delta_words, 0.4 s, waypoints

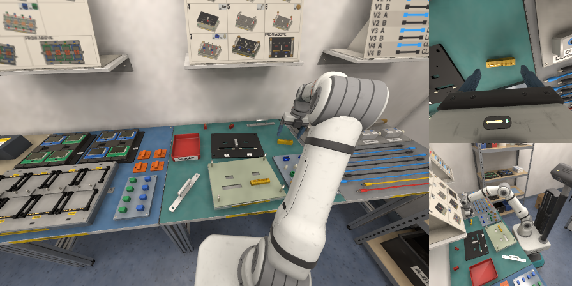R 389 481 579, 0 100 0, 99 0 -17, 90. Base. Camera 549, 0 68 73, 100 0 0

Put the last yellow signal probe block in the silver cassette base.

R right 1 down 46 away 3 ccw 1 B500500500
